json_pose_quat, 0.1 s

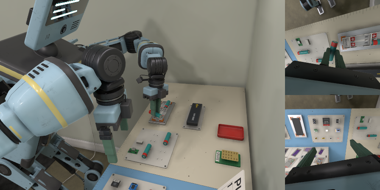R 459 -312 246, 0 0 -100, 0 100 0, 110. L 504 72 83, -9 -14 -99, 61 78 -17, 17. Camera 615 -711 590, -18 87 -47, 98 15 -10
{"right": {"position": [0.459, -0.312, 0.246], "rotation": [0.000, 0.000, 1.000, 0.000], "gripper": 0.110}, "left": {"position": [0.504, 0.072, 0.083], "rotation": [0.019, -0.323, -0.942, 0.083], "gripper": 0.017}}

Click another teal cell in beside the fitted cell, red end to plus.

{"left": {"position": [0.505, 0.095, 0.084], "rotation": [0.011, -0.154, -0.982, 0.111], "gripper": 0.000}}
